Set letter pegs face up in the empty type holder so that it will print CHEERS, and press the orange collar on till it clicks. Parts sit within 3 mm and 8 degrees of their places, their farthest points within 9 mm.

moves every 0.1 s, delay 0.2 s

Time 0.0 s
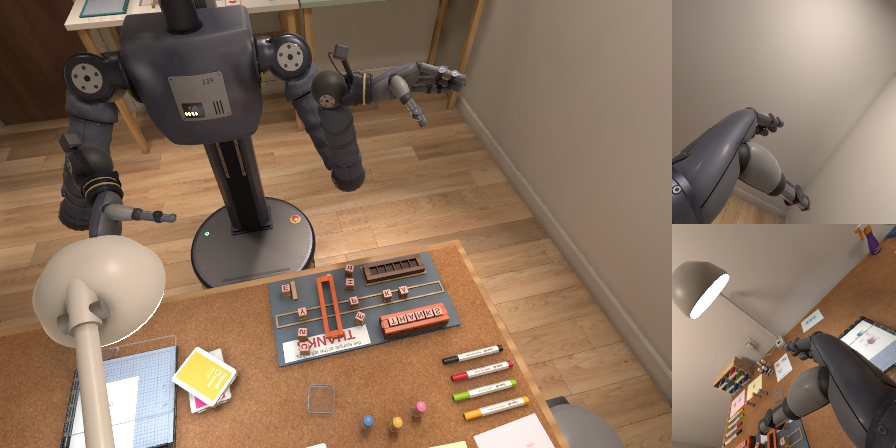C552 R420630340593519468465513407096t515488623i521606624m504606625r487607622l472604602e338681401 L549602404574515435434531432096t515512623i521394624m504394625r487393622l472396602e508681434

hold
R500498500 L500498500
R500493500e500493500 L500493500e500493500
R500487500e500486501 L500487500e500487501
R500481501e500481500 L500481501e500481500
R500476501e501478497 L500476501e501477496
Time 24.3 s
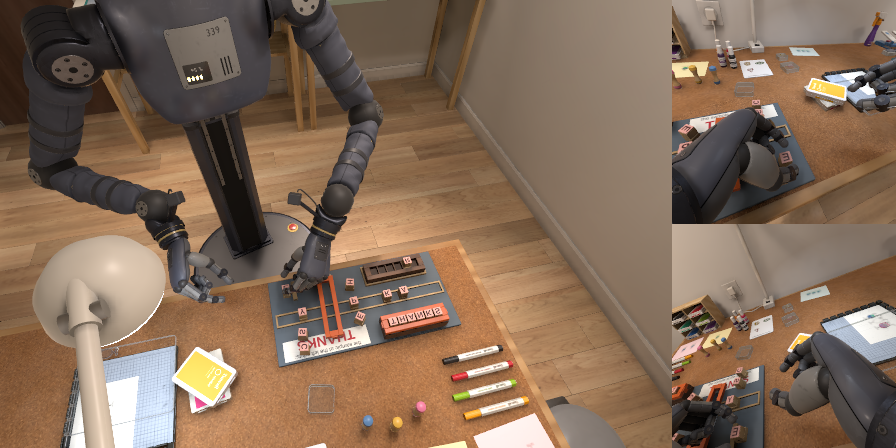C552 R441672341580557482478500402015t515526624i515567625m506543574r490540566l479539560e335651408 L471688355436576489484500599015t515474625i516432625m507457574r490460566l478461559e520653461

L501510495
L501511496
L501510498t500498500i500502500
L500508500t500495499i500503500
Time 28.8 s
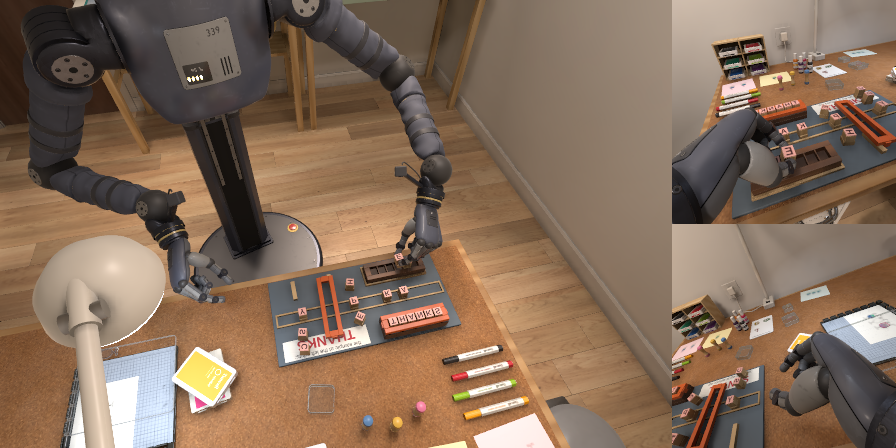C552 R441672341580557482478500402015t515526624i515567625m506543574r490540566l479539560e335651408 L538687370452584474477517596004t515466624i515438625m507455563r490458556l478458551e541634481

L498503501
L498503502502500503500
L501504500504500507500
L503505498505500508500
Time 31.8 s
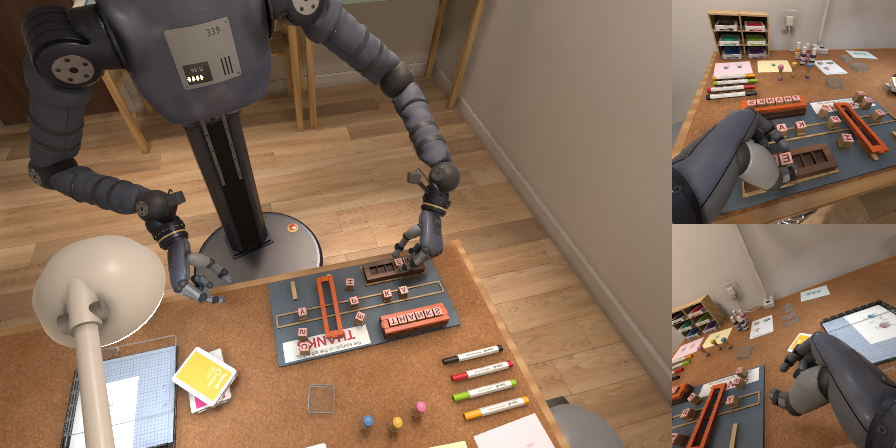C552 R441672341580557482478500402015t515526624i515567625m506543574r490540566l479539560e335651408 L536687367440577479470503595014t515474624i515434625m507456566r490459558l478460552e541635476

L470500481500484499500t500497500i500502500r500500506
L469500481500484500500t500499500i500499500r500500504
L470500480500483500500t500497499i500503499r500500501e461538492
L468502478501481499500t501500500i499500500e445546487
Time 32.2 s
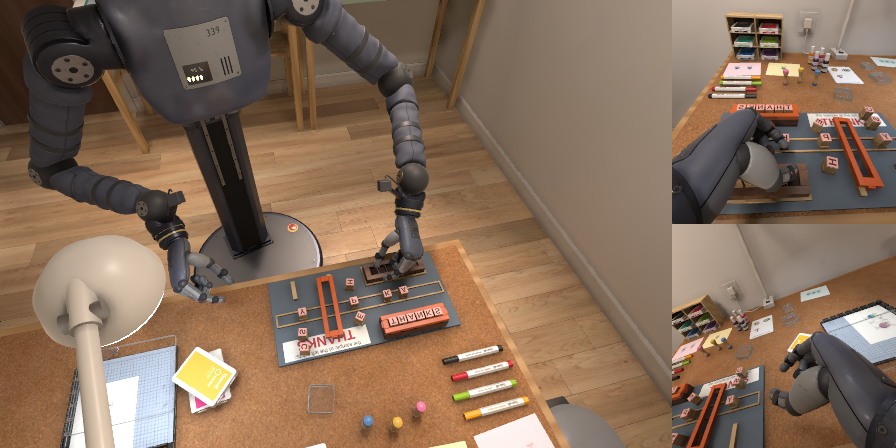C552 R441672341580558482478500402015t515526624i515567625m506543574r490540566l479539560e335651408 L523686359447578466448502586012t515472624i515434625m506456574r490460566l479461559e537639476

L463503475502478499500t501494499i501506499m500500499r500500499l500500499
L459502472502476499500t501489497i502511497m500500497r500500497l500500497
L457502471502475498500t501486496i502514496m500500497e424530465
L456503470502474498500t499506502i499495502m500500502r500500501l500500502e439516460
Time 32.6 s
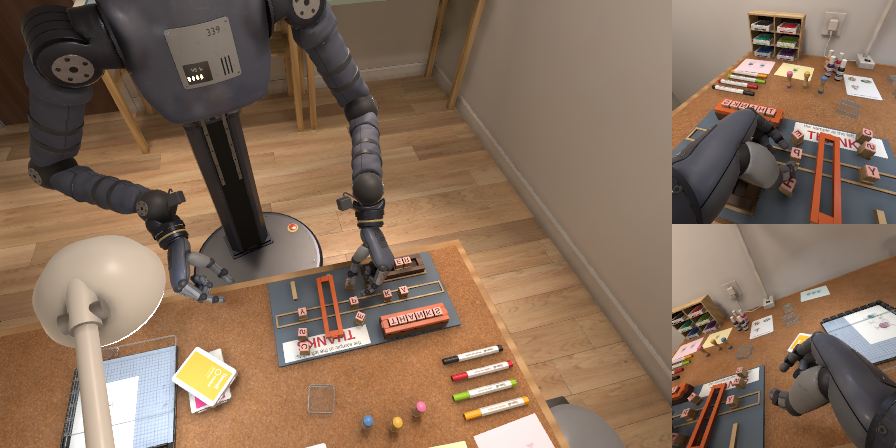C552 R441672341580558482478500402015t515526624i515567625m506543574r490540566l479539560e335651409 L508687347461579453424501565003t516466623i516440624m506456573r490460565l479461558e509659467

L454503469502474499500t499511503m500500502l500500502e454504456
L456502470502475500500m500500502e466496452
L460501473502477500500m500500501r500500501l500500501e475491451
L470500479501483499500e484489459
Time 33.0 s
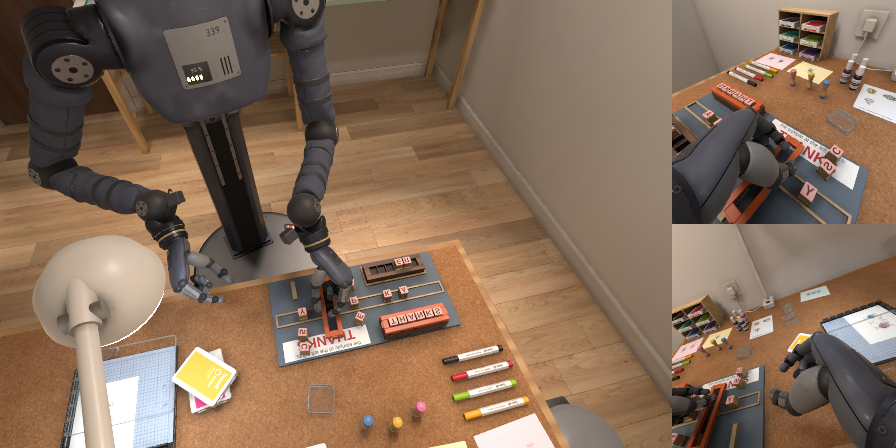C552 R441671341580557482478500402015t515526624i515567625m506543574r490540566l479539560e335651409 L489688334481581444405500532010t515471624i516436626m506456574r490460565l478461559e487662448

L483499487501490499500e492491474
L493500495501495500500e497495487
L498500499
hold
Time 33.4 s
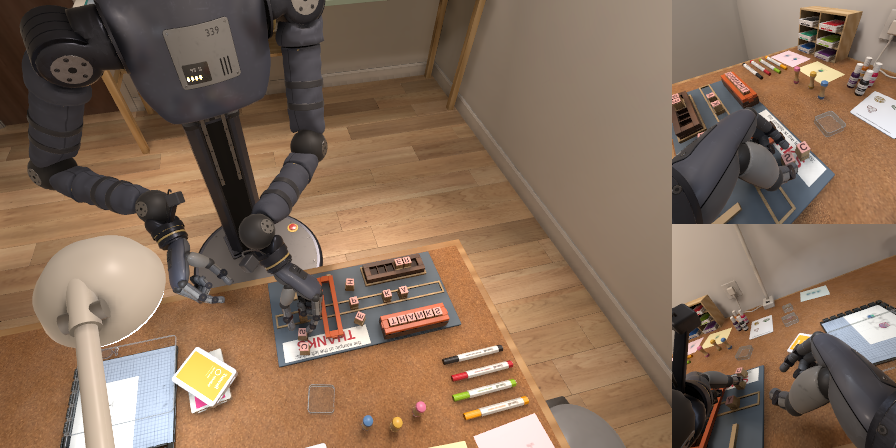C552 R441672341580557482478500402015t515526624i515567625m506543574r490540566l479539560e335651409 L480688328493582443401501514012t515472624i515435626m506456574r490460566l478461560e482658436

hold
L502505500e505500500
L505509500e509500500
L504510500e510499499
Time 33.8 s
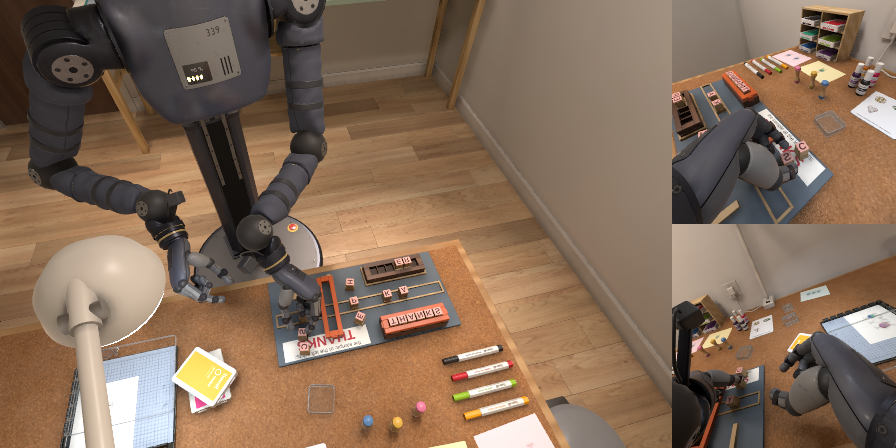C552 R441672341580557482478500402015t515526624i515567625m506543574r490540566l479539560e335651409 L480690328493582443401501514012t515472624i515435626m506456574r490460566l478461560e483658435

L502510500e508498499
L501508500e507498499
L500505500t500496500i500505500e507498498
Lt500495500e507498498
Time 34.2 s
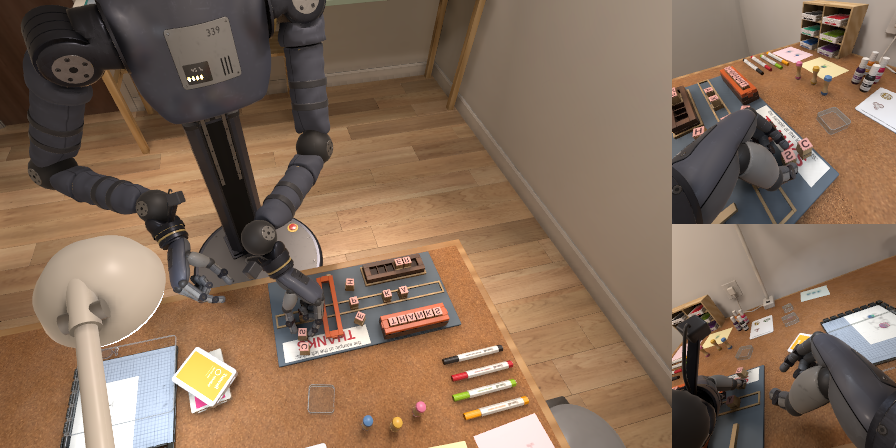C552 R441672341580557482478500402015t515526624i515567625m506543574r490540566l479539560e335651409 L481693327492582443401501514012t515472624i515435626m506456574r490460566l478461560e487657435

L501501500t500495500i500505500
Lt500498500i500504499e505499499
Lt501493498i502510497m500500498r500500498l501500498
Lt501487496i502515495m500500497r500500497
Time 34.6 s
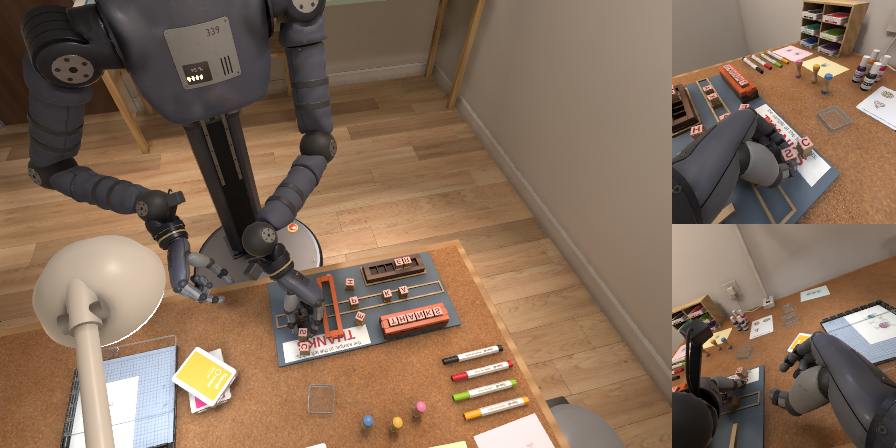C552 R441672341580557482478500402015t515526624i515567625m506543574r490540566l479539560e335651409 L481694327492582443401501514007t515469625i515439626m506456574r490460566l478461560e489657434

Lt501486495i502514495m500500497r500500497l501500497
Lt501484495i503516494m500500497r500500497
L500497501m500500497r500500497l501500497
L503492503500502500500m500500497r500500497
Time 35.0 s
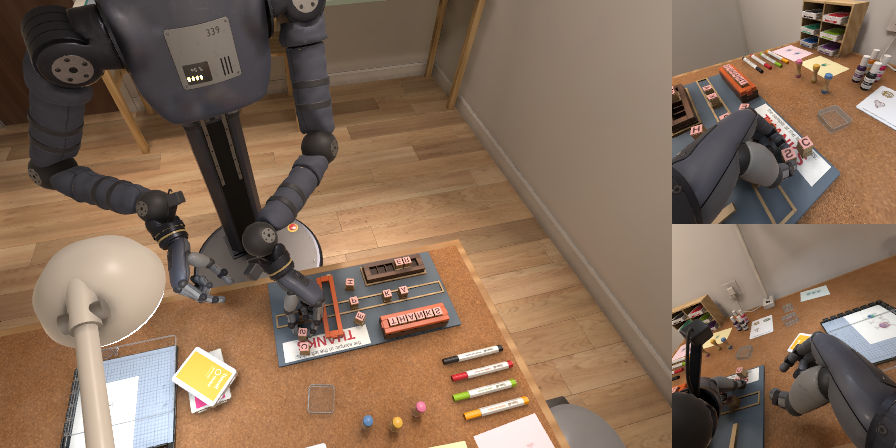C552 R441672341580557482478500402015t515526624i515567625m506543574r490540566l479539560e335651409 L481694327492582443401501514005t515468624i516440625m506456571r490460563l479461557e489657434

L513487508500507499500t502484495m500500497r500500497l500500498
L523484514501512499500m500500497r500499497l500500498
L534486521502518498500e549497530
L541490526501522498500m500500497r500499498l500499498e561490538
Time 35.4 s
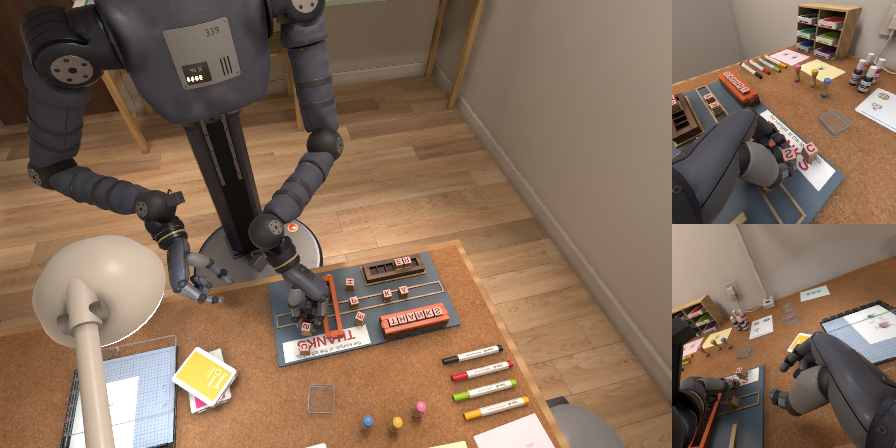C552 R441672341580557482478500402015t515526624i515567625m506543574r490540566l479539560e335651408 L487689331488582445403502524005t515468624i517441625m506456567r490460559l479461554e497657439

L544491527501524498500e564482541
L544491527501525497500e562473540
L543491527501525497500t503484495m500499498r499499499l500499499e559465538
L543492527501525498500e556457535
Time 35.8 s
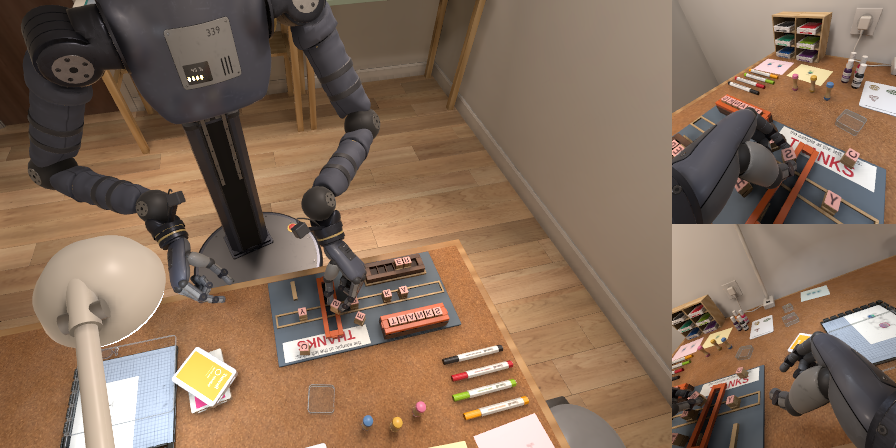C552 R441672341580557482478500402015t515526624i515567625m506543574r490540566l479539560e335651408 L505685343473584454418505556005t515468624i517441625m506456564r490459557l479460552e524650456

L543492527501525498500e551450530
L543492526500524497500r500498499l500499499e544446525
L537493522500520498500e534451517
L529494518500515499500e525457509
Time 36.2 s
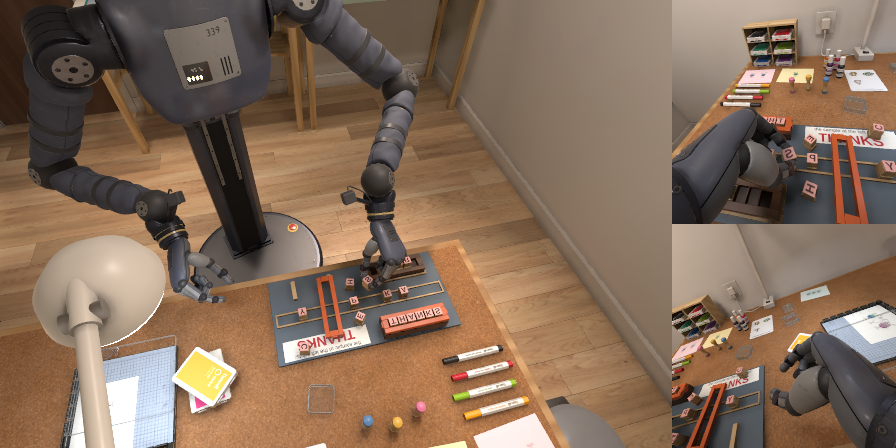C552 R441672341580557482478500402015t515526624i515567625m506543574r490540566l479539560e335651408 L525681356461587468448508585005t515468624i517441625m506455563r490457556l478458551e546629469

L524495516500514499500e521458503
L524496515500513498500e516463501
L524497514500512498500e508479503
L521498513500511499500e502494506
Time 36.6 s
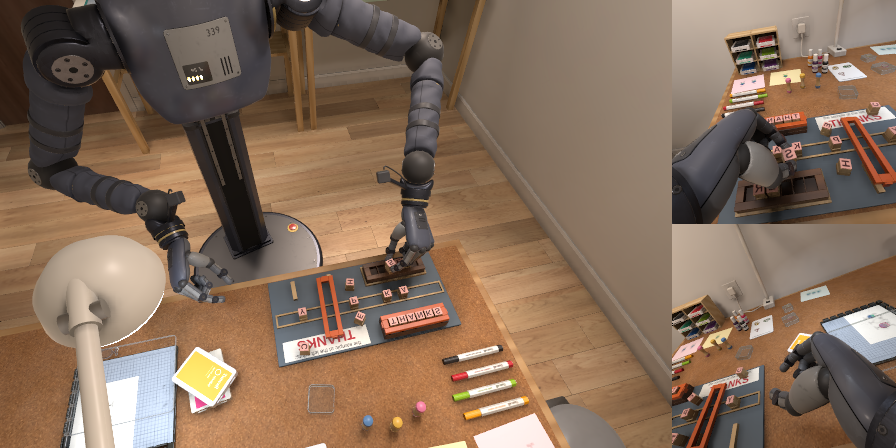C552 R441672341580557482478500402015t515526624i515567625m506543574r490540566l479539560e335651408 L535679363458587476464509593005t515468624i517441625m506455563r490457556l478458550e555611472

L519498512500511499500e498504508
L518500512499512499500e495511507
L517506512499512499500t504484495e494514504
L514510510499509499500
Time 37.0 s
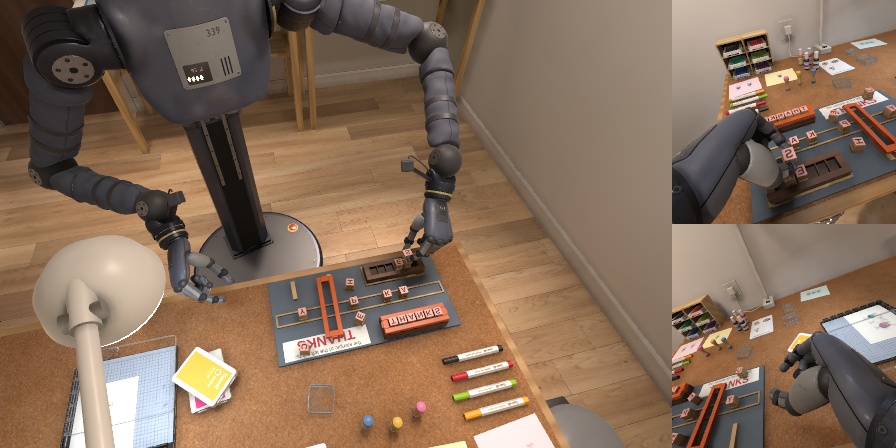C552 R441671341580557482478500402015t515526624i515567625m506543574r490540566l479539560e335651408 L545679369456588483483510598005t515468624i517441625m506455563r490457556l478458550e555611475

L507508505500505500500
L502505501
hold
hold
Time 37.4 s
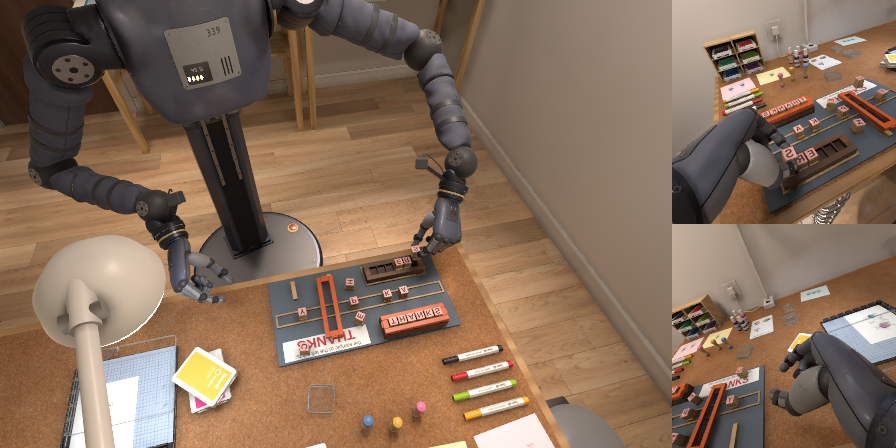C552 R441672341580558482478500402015t515526624i515567625m506543574r490540566l479539560e335651408 L548682371455588486489510599006t517468624i517441625m506455563r490457556l478458550e554615475

hold
L500501500499499499500
L500503500497498497500
L500505501497498496500
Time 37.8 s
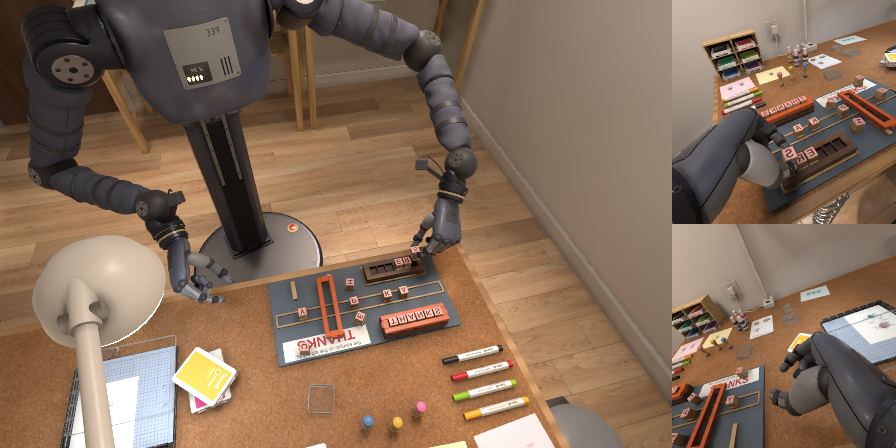C552 R441672341580557482478500402015t515526624i515567625m506543574r490540566l479539560e335651408 L548682371455588485489511599006t517468624i517441625m506455563r490457556l478458550e553615475

L500505501
L500505500499499499500
L500505499
L500505500500500499500
